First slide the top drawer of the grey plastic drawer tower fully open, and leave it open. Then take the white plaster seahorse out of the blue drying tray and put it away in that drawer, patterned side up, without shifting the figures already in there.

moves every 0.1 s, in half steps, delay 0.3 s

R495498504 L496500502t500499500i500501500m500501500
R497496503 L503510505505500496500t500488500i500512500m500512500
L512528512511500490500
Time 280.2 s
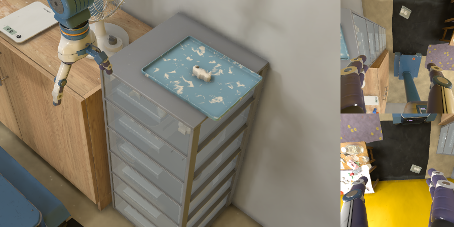C548 R400733338500600500565500576126t500425646i512574647m488574647e338650391 L452690441500600500435500424126t500575645i512426647m488426647e388623497

R495500503 L521550521519498484500t500489500i500511500m500511500
R495500503 L525564530527498478500t500492499i500511499m500511499
L527572534530498475500t500494500i500511500m500511500
L527572534532498474500t500494500i500511500m500511500
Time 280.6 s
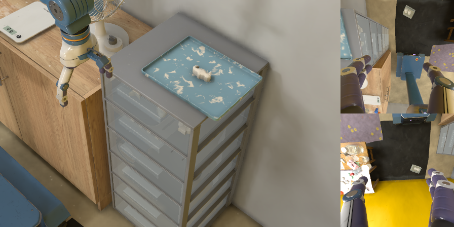C548 R400733338500600500565500576126t500425646i512574647m488574647e338650391 L454694443504600505435507424111t500565646i512437647m488437647e388624495

L527570534532498474500t500494500i500512500m500512500
L526568532532498474500t500493500i500512500m500512500
L523566531532498474500t500492500i500512500m500512500
L523564531532500474500t500492500i500512500m500512500
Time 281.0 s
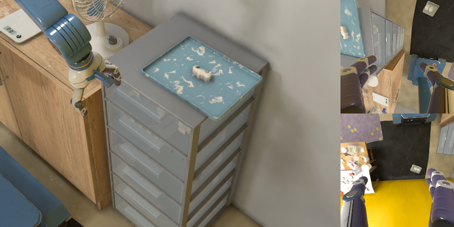C548 R400733338500600500565500576126t500425646i512574647m488574647e338650391 L462711451522593530440537429089t500556646i512450647m488450647e389628486

L522562529531500472500t500491500i500505500m500505500
L522558527529498473500t500491500i500505500m500505500
L520556528532498474500t500491500
L520554528532498474500t500495500i500501500m500501500
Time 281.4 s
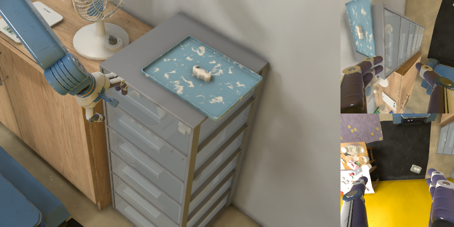C548 R400733338500600500565500576126t500425646i512574647m488574647e338650391 L468724457537579549450561439066t500547646i512463647m488463647e392635476

L518552525532500474500t500493499i500508499m500508499
L516552521532500474500t500496500i500501500m500501500
L514552520532498474500t500490499i500507499m500507499
L514550520530498475500t500499500i500497500m500497500
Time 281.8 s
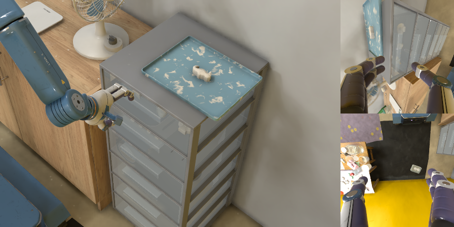C548 R400733338500600500565500576126t500425646i512574647m488574647e338650391 L472734462547561564462579452057t500539646i512465647m488465647e396643469

L513548518530500475500
L511546515530500475500
L509546514532498474500
L509544514532498474500
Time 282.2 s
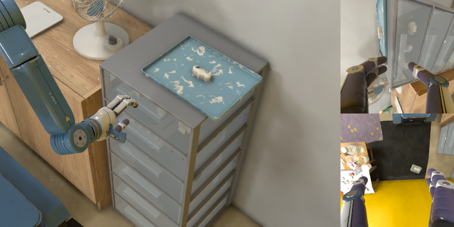C548 R400733338500600500565500576126t500425646i512574647m488574647e338650391 L477745467555533577479594474049t500534645i512468646m488468646e405662460

L505536511526500479500
L502526508519500484500
L498512505511500490500
hold
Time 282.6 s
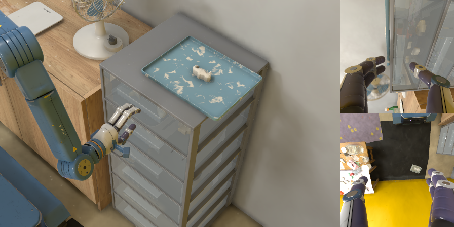C548 R400733338500600500565500576126t500425646i512574647m488574647e338650391 L479754469557506582496600495052t500535645i512466646m488466646e412683457

L497498503500502500500
hold
Lt500499500i500501500m500501500
L505498511t500495500i500505500m500505500
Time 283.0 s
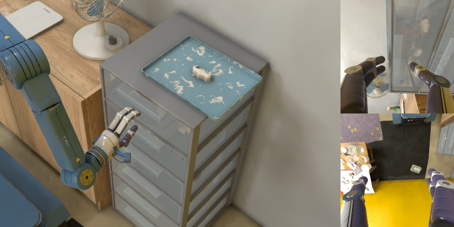C548 R400733338500600500565500576126t500425646i512574647m488574647e338650391 L479756470557500582500600500052t500535645i512466646m488466646e413688457

L518500525
L528500538t500495500
L532500545t500495500i500504500m500504500
L531498543t500495500i500504500m500504500
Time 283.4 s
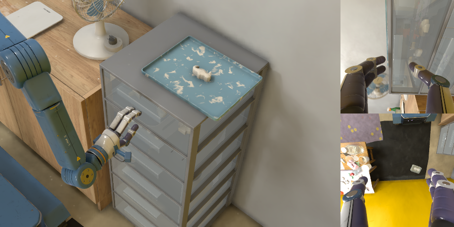C548 R400733338500600500565500576126t500425646i512574647m488574647e338650391 L481756472557500582500600500046t500532645i512469646m488469646e415688458

L524498533t500495500i500504500m500504500
L514498520t500495500i500504500m500504500
Lt500495500i500504500m500504500
L497496503t500495500i500504500m500504500
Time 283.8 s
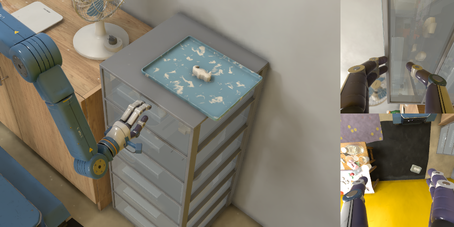C548 R400733338500600500565500576126t500425646i512574647m488574647e338650391 L487756479557500582500600500038t500527645i512473646m488473646e419687462

Lt500495500i500504500m500504500
Lt500496500i500504500m500504500
Lt500496500i500504500m500504500
Lt500496500i500504500m500504500
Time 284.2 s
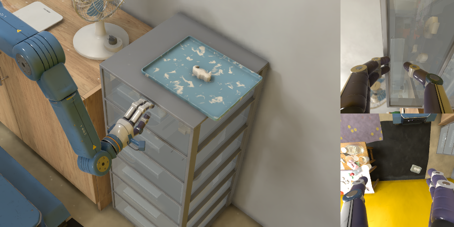C548 R400733338500600500565500576126t500425646i512574647m488574647e338650391 L489756481557500582500600500027t500521645i512477646m488477646e421687464

Lt500496500i500499500m500499500
Lt500496500
Lt500494498i500505499m500505499
L497498503t500484493i500514496m500514496
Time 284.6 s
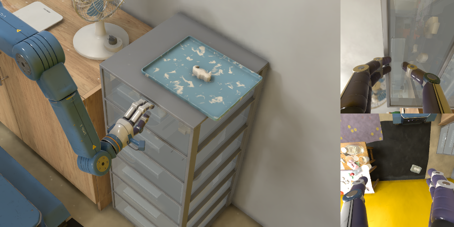C548 R400733338500600500565500576126t500425646i512574647m488574647e338650391 L489756481557500582500600500020t500517645i512480647m488480647e421687464

L495496504t500475486i500523491m500523491
Lt500474485i500523491m500523491
Lt500474485
hold
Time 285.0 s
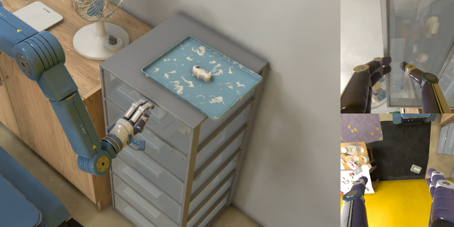C548 R400733338500600500565500576126t500425646i512574647m488574647e338650391 L489756481557500582500600500015t500514645i512481646m488481646e421687464

hold
L482498491
L471498476
L457498460
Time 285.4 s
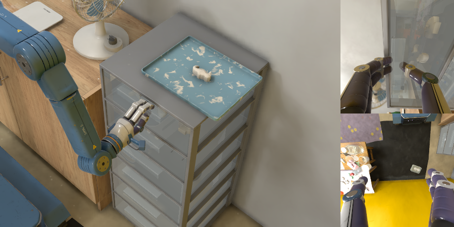C548 R400733338500600500565500576126t500425646i512574647m488574647e338650391 L489756481557499582500600501014t500513644i512482646m488482646e421687464

L448498449
L443498443
L443498443
L444498446
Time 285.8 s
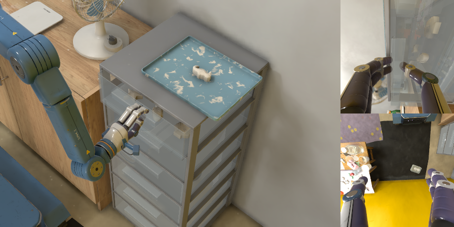C548 R400733338500600500565500576126t500425646i512574647m488574647e338650391 L484756475557499582501600501014t500513644i512482646m488482646e418687461

L451498452
L463498467
L472498478
hold
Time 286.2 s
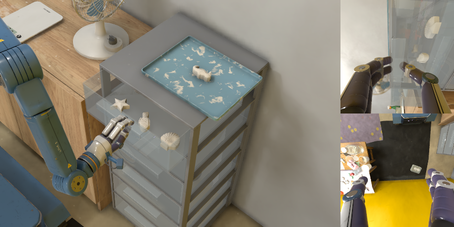C548 R400733338500600500565500576126t500425646i512574647m488574647e338650391 L474756463558499582501600501014t500513644i512482646m488482646e409689454

L490498498
hold
hold
L495502503t500480490i500517494m500517494
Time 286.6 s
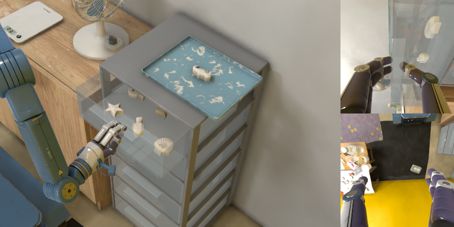C548 R400733338500600500565500576126t500425646i512574647m488574647e338650391 L470756459557499582500600501014t500513644i512482646m488482646e405690451

L494506501495500504500t500493497i500506498m500506498
L490504493489500510500t500501500i500499500m500499500
L487500486481502516500t500504500i500498500m500498500
L487494482474502521500t500506500i500497499m500497499
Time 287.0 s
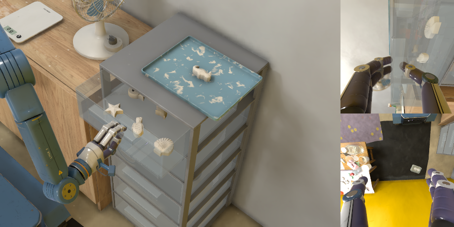C548 R400733338500600500565500576126t500425646i512574647m488574647e338650391 L470756459557499582501600501014t500513644i512482646m488482646e405690451

L492488482469502523500t500521500i500486499m500486499
L499482489467502524500t500523500i500482499m500482499
L506480499468502526500t500516500i500487500m500486500
L509482505470502525500t500506500i500496500m500496500
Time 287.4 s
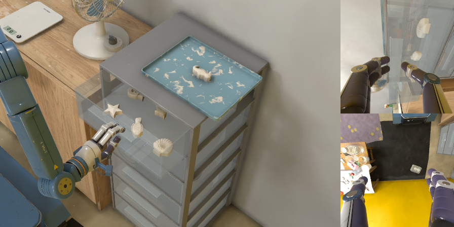C548 R400733338500600500565500576126t500425646i512574647m488574647e338650391 L468756455557520580487598485029t500521645i512475646m488475646e401680450

L511482506469502523500i500502501
L511484506469502523500m500503501
L511486504470502525500
L511492504470502525500i500501500
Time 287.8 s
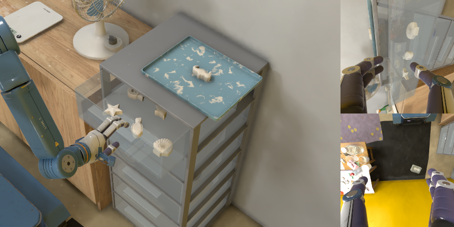C548 R400733338500600500565500576126t500425646i512574647m488574647e338650391 L470754455552546572471589464057t500537645i512463646m488463646e400666455

L511498504469500523500
L511504504469500523500
L511508504469502523500
L511510504469502523500
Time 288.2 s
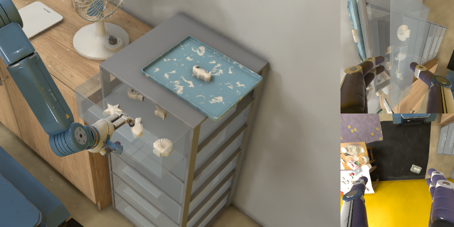C548 R400733338500600500565500576126t500425646i512574647m488574647e338650391 L473753455543568559457573447055t500536645i512464647m488465647e403655463

L508510503469502523500
L502510495469502523500
L492510482471502522500
L473506460473502522500
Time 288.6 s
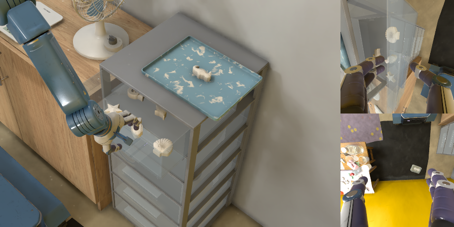C548 R400733338500600500565500576126t500425646i512574647m488574647e338650391 L475756455531586541445551434055t500536645i512465647m488465647e409650473

L453500440474502521500
L437494426477502517500
L431492417479502516500
L430492416479502516500i500504499m500504499
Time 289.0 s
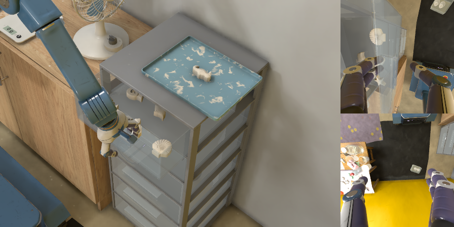C548 R400733338500600500565500576126t500425646i512574647m488574647e338650391 L472758449518595525439531427057t500536645i512462647m488462647e412649477

L430492416477502517500m500505499
L435492422479500516500i500505500
L440492427481500516500m500505499
L452494445487500510500i500504500
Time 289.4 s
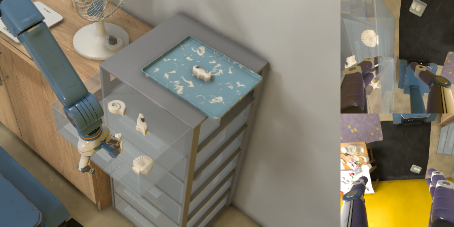C548 R400733338500600500565500576126t500425646i512574647m488574647e338650391 L458757432508599510435513425057t500536645i512462647m488462647e405647471

L466496465
L476498480
L483498486
L487498491
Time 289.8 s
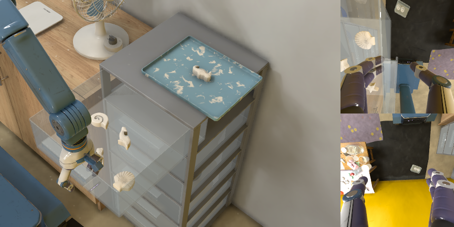C548 R400733338500600500565500576126t500425646i512574647m488574647e338650391 L447756418500600500435500424055t500536645i512465647m488465646e398648466

Lm500503500
hold
Li500505499m500506500
L497496503i500506499
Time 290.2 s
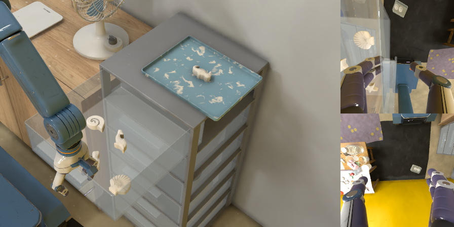C548 R400733338500600500565500576126t500425646i512574647m488574647e338650391 L445756415500600499435499424057t500536645i512463647m488463646e396648463

L506482513m500507500
L516460526i500506499
L521430532
L525410535i500498500m500498500
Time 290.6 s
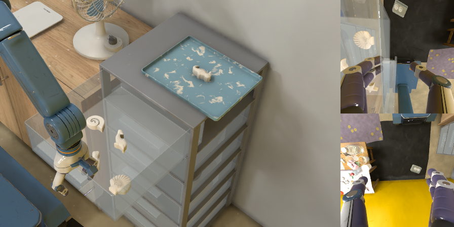C548 R400733338500600500565500576126t500425646i512574647m488574647e338650391 L446755416499600499435499424054t500536645i512465646m488465647e396648464

L539420550499502498500i500497501m500496500
L554446570500502496500
L566472582499500494500
L573482587499500494500i500499500
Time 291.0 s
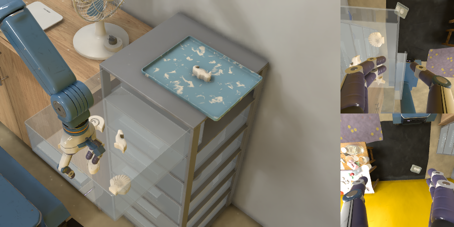C548 R400733338500600500565500576126t500425646i512574647m488574647e338650391 L452739423500600498434499424052t500536645i512467646m488467647e398639474

L572486590501500493500
L570486589501500493500
L571486586500500491500
L572488588500500491500
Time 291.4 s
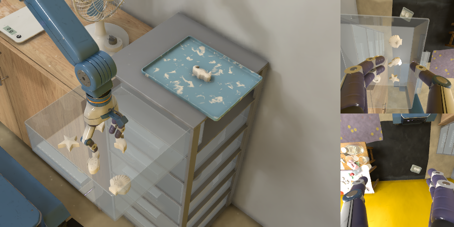C548 R400733338500600500565500576126t500425646i512574647m488574647e338650391 L467735440503600497434500425054t500536645i512465647m488465646e408636490

L573488592501500493500
L573486592501500493500
L572486590501500493500
L572486590501500493500
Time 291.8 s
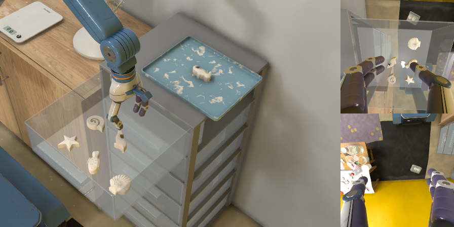C548 R400733338500600500565500576126t500425646i512574647m488574647e338650391 L482732458507600496434502425055t500536645i512465646m488465646e417638507

L571490591501498493500
L572492593501498493500
L572494593501500493500
L572494593501500493500
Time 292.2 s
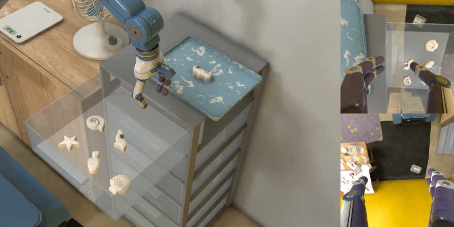C548 R400733338500600500565500576126t500425646i512574647m488574647e338650391 L495730473511599495434503425055t500536645i512465646m488465646e422642518

L569496592
L567500592502498495500
L565502589502500495500
L561502584502500495500
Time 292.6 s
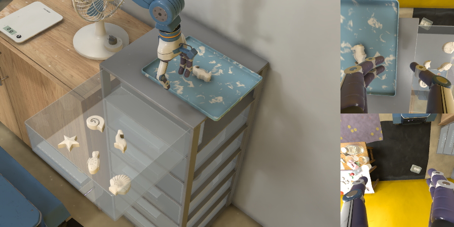C548 R400733338500600500565500576126t500425646i512574647m488574647e338650391 L511729491514599494434505425055t500536645i512465646m488465646e427649528

L546502567
L527500545
L508498523
hold
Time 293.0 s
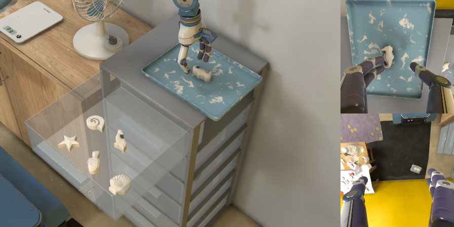C548 R400733338500600500565500576126t500425646i512574647m488574647e338650391 L525730508517598494434507425055t500536645i512465646m488465646e433659530

hold
hold
L489516505501498497500t500495500i500505500m500505500
L489534505
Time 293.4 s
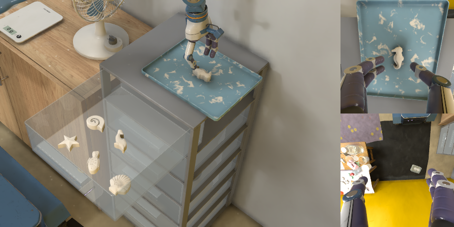C548 R400733338500600500565500576126t500425646i512574647m488574647e338650391 L528730512517598495434507425055t500536645i512465646m488465646e436665528

L487548506501498497500i500505500m500505500
L489548505t500499500i500501500m500501500
L489538505499498498500t500492499i500506499m500506499
L489526505t500498500i500502500m500502500
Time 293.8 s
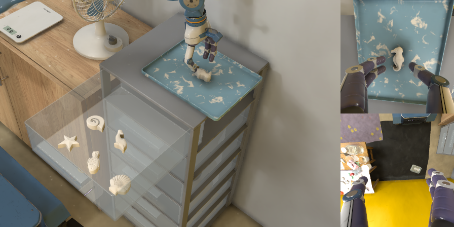C548 R400733338500600500565500576126t500425646i512574647m488574647e338650391 L528735512518598495434508425047t500533645i512468647m488468647e436665529

L489512505t500491499i500507499m500507499
Lt500502501i500500501m500500501
hold
Lt500505501
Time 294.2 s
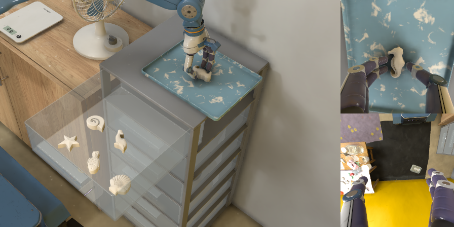C548 R400733338500600500565500576126t500425646i512574647m488574647e338650391 L528742512519598495435509425038t500528645i512472646m488472646e437667530

Lt500497501i500505500m500505500
hold
Li500506500m500506500
Lt500495500i500506500m500506500
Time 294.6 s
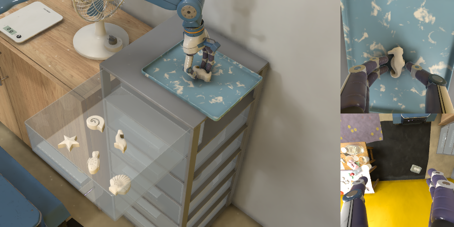C548 R400733338500600500565500576126t500425646i512574647m488574647e338650391 L528742512519598495435509425037t500527645i512473647m488473647e437667530

Lt500494500i500505500m500505500
Li500506500m500506500
Lt500499500i500501500m500501500
Lt500494498i500505498m500505498
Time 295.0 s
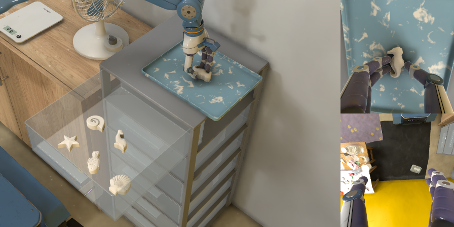C548 R400733338500600500565500576126t500425646i512574647m488574647e338650391 L528742512519598495435509425026t500522646i512479647m488480647e437667530

Lt500488495i500510496m500509496
Lt500484493i500513495m500512495
Lm500510497
hold
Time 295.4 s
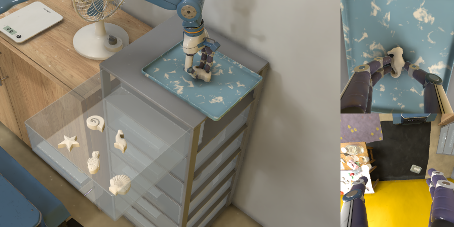C548 R400733338500600500565500576126t500425646i512574647m488574647e338650391 L528742512519598495435509425023t500521646i512481647m488482646e437667530

Lt500490497i500510497m500505499
hold
Li500511497m500503499
L492496506
